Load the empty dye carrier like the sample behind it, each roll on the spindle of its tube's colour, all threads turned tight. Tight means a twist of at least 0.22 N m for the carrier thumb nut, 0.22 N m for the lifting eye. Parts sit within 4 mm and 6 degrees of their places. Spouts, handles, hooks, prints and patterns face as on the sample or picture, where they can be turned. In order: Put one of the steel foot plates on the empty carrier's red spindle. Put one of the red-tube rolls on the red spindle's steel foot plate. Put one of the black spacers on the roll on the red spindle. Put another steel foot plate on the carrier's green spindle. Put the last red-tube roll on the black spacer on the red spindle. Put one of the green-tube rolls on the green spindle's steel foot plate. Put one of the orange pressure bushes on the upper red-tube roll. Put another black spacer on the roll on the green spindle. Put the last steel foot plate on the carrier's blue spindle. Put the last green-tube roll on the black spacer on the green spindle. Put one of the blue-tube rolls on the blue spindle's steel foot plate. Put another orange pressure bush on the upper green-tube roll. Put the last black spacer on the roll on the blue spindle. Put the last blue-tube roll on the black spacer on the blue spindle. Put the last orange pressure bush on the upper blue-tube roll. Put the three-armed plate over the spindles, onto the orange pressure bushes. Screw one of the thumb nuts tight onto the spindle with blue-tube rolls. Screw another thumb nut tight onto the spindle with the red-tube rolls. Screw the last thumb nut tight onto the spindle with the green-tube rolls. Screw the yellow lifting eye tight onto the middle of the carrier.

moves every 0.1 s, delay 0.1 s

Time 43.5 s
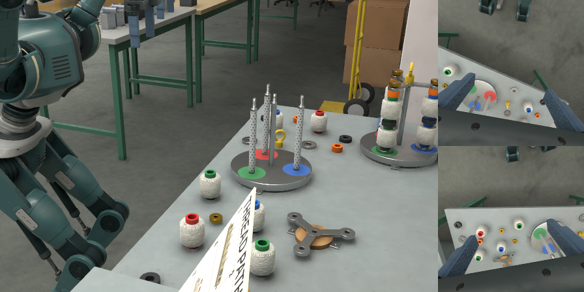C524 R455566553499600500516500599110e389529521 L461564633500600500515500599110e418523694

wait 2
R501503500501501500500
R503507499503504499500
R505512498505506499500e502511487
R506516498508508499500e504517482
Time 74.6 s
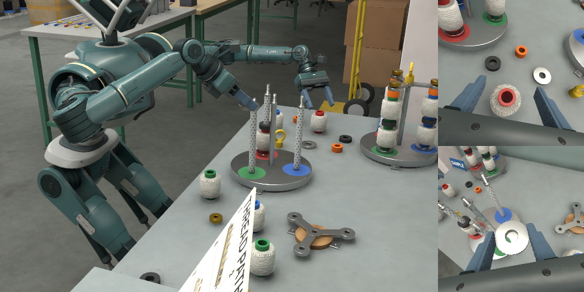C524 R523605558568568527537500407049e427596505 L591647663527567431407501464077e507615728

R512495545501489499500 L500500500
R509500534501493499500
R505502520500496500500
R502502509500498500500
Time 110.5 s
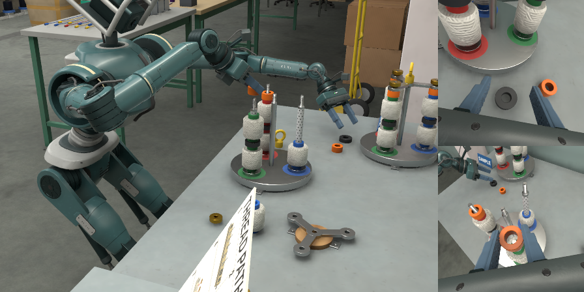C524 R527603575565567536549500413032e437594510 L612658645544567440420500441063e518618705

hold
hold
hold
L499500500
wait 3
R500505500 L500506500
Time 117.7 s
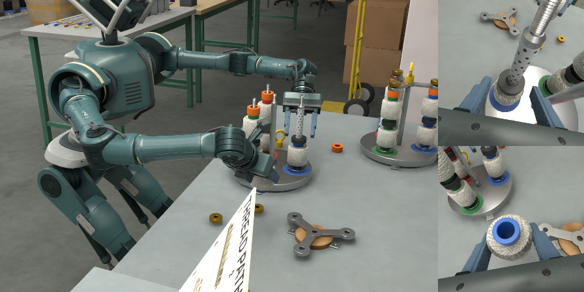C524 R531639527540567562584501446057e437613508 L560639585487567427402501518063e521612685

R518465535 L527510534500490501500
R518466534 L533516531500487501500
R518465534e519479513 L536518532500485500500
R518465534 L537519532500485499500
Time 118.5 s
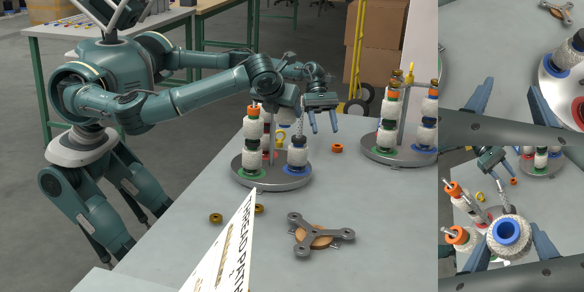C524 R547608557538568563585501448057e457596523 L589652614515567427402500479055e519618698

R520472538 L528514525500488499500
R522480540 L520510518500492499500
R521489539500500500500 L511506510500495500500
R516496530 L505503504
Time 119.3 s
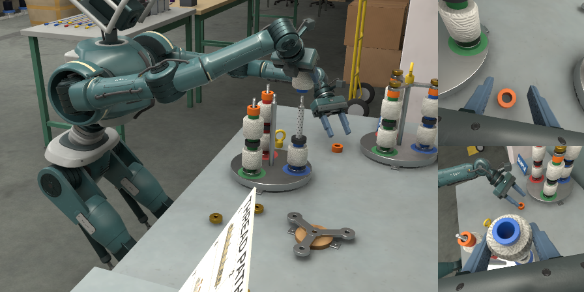C524 R560598581538568563586500448057e469588543 L600657624527567431407500464055e519619698

hold
hold
R499505499 L500505500
R499512499501500500500 L500512500
R500519499 L500521499
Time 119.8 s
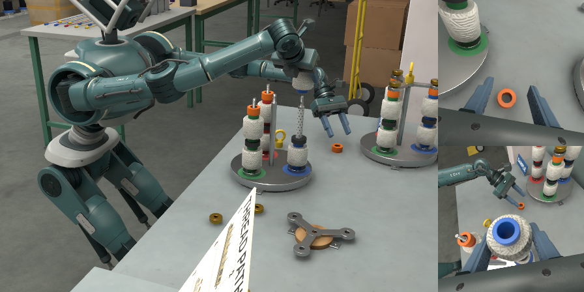C524 R560599581538567563586500448057e469590541 L600659624527567431407500464055e519621697

R500524500 L500525500
R500530500 L500522500
R500535500 L500515500500500500460
R500540500 L500507499500500500460
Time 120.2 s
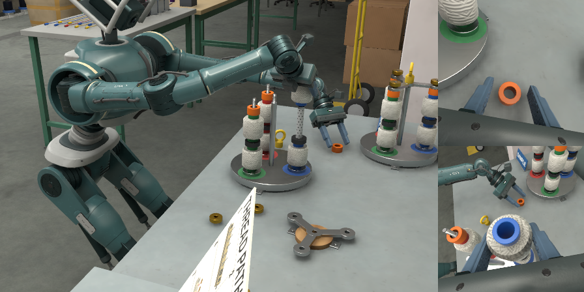C524 R560611581538567564586501448057e467598536 L600668624527567431407500464053e518625695

R500542500 L500503500500500500460
R499536500 L500501500500500500460
R499527500
R500519499
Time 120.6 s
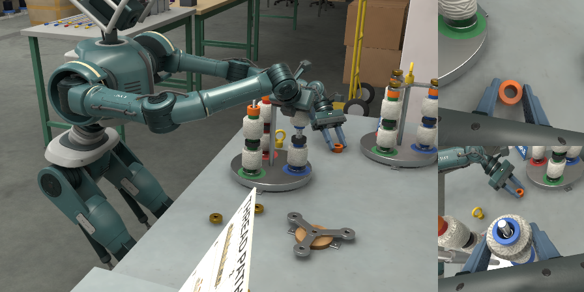C524 R559627581538567564586501448057e466606532 L600669624527567431407500464035e518625695

R500513499500499500520 L500500501
R500506500 L500493501
R500502500500500500500 L499483500
L496468495500501500500
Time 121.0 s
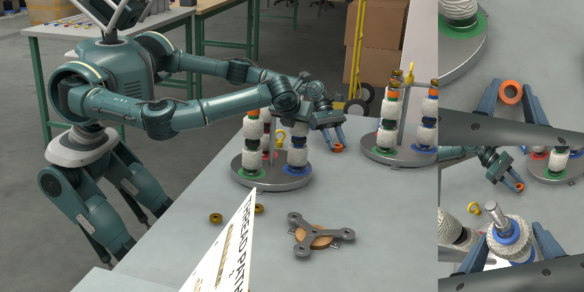C524 R559632581537567564586501449070e466608532 L600669624527567431407500464035e518625696

R499500499 L492458490500503500500
R496498494 L486456483501506500500
R492495487 L480458477500509500500
R486491475 L477459473500510500500
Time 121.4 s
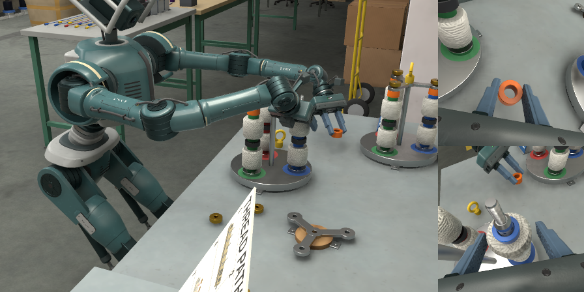C524 R558632579538567564586501449077e464608530 L595650618523567430405501470035e519616697

R480488466 L477459473500510500500
R475487461500501500500 L476459473500510500500
R472489461500503500500e469494471 L476460473500510500500e502490493
R468492463500508500500e461496467 L477459473500509500500e502477482
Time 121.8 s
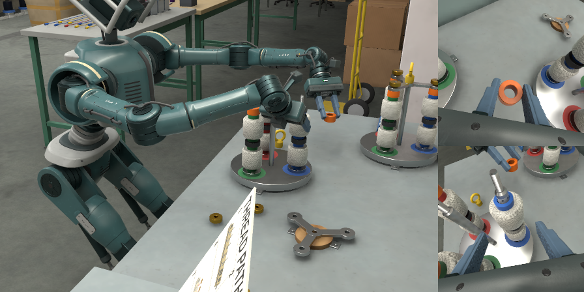C524 R549627564539567564585500448077e453607518 L585632607512567427401501484035e520609692

R466497467500512501500 L477459473500510501500e500472479
R464500470500515501500 L477458474500510500500
R463503473500516500500 L477462474500509500500
R463503474500516500500 L476464472499510500500
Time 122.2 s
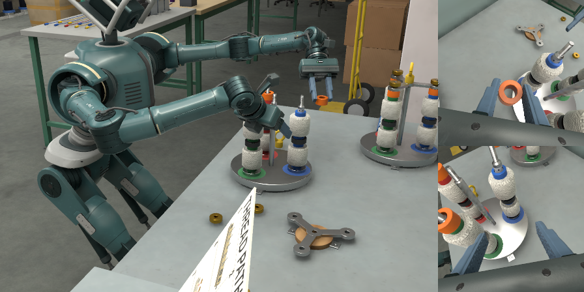C524 R534625550550567555573501432077e431607505 L575615595501568426400501499035e520597682

R464503474500516500500 L474468470500510500500
R467503476500515501500 L472477468500510500500
R471503480500513501500 L471487468500509500500
R480502486500509500500 L479497475500506500500
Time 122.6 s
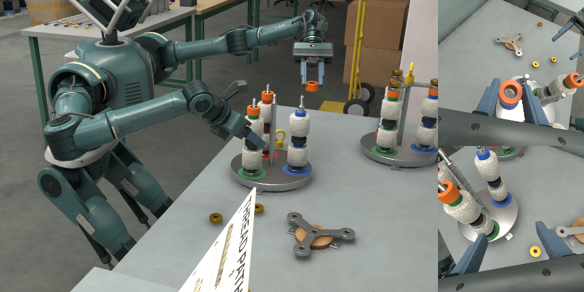C524 R519627539562567541555501416077e411607500 L563602582490568427401501514035e517591670

R489501492500505500500 L488500485499504500500
R495500496 L494501493
hold
hold
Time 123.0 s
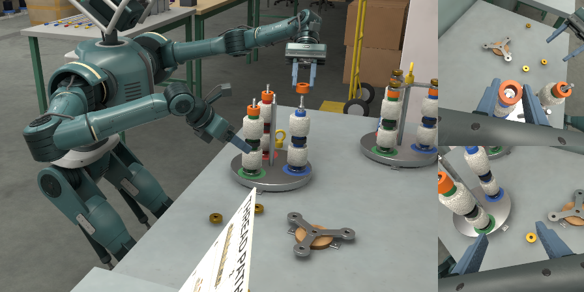C524 R514627536564567537549501413077e407607500 L557602576486567427402501519035e517592667

hold
L501505500
L502511500501500501500
L501517500
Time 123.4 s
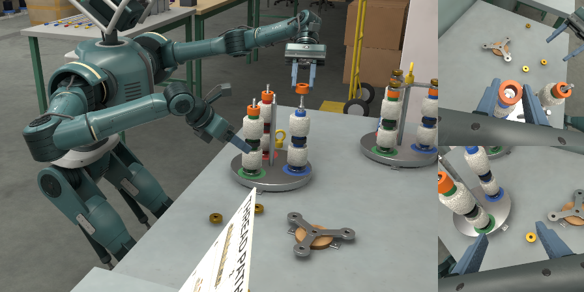C524 R514627536564567537549501413077e407607500 L558604576486567427402500519035e517593667

L500522500
L500523500
L501521500
L500516500
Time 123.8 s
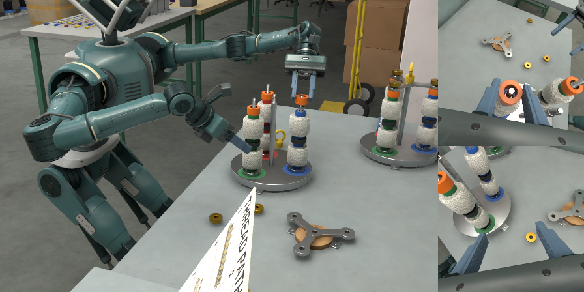C524 R514627536564567537549501413077e407607500 L558613576486567428402500519035e519598670

L500511500500500500520
L500506500
hold
hold
